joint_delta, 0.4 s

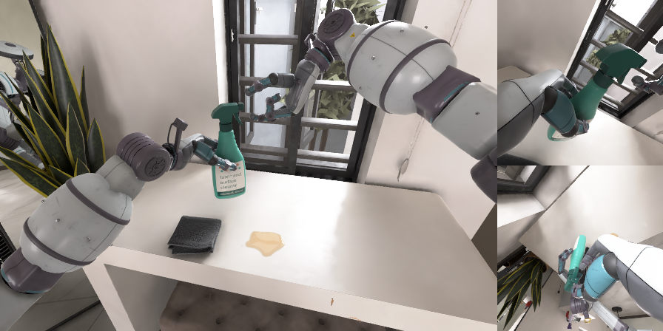R joints 123 11 -70 50 -62 93 -64, 866 149 1139, -35 92 -19, 1 -19 -98, 25, tips 21 26 153, 22 91 154, 8 53 86. L joints 63 42 -18 112 42 -58 83, 836 218 981, 40 -75 -53, -88 -48 1, 45, tips 20 -24 153, 30 -88 155, 6 -90 154. Torso joints 362. Camera 246 20 1335, 83 19 -52, 23 -97 0

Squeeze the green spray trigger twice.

R535556448673391402591524t500483500i499515500m500502507 L500501500501500499501485t504475494i500516497m500509498
